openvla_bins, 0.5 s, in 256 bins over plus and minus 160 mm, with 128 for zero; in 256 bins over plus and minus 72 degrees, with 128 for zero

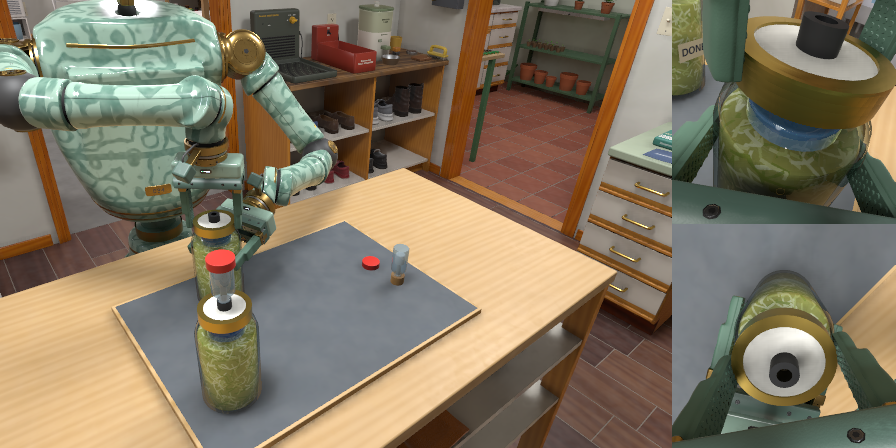R -216 -7 873, -4 85 52, -100 -2 -5, 73. L -222 56 906, -46 65 -61, -88 -28 38, 89. Base. Camera 1482, 4 -86 -51

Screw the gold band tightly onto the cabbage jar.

128 128 128 128 128 127 197 128 128 128 128 128 128 183 128 128 128
